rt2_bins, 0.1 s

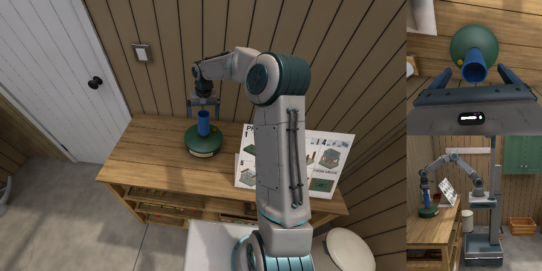R 601 216 1014, 1 0 -100, -16 99 0, 110. Base. Head 6 49. Camera 2 158 1553, 66 6 -75, 10 -100 0

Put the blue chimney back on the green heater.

0 120 124 140 128 128 128 1 128 128 128 128 128
